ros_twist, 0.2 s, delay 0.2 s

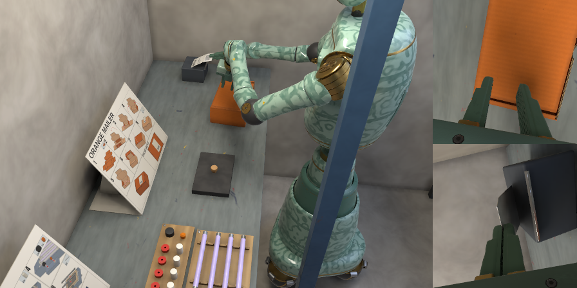R 673 -300 924, 95 20 -26, -26 -5 -97, 0. L 492 -32 969, 21 -21 -96, -97 -14 -18, 30. Base. Camera -17 1361 1968, 28 -69 -67, -93 -38 1

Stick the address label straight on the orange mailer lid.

right_twist: {linear: {x: -0.137, y: 0.160, z: 0.052}, angular: {x: -0.08, y: 0.30, z: 0.02}}
right_gripper: {position: 0.000}
left_twist: {linear: {x: -0.002, y: 0.007, z: 0.004}, angular: {x: -0.03, y: 0.01, z: -0.01}}
left_gripper: {position: 0.030}
cmd_vel: {linear: {x: 0.000, y: 0.000}, angular: {z: 0.00}}
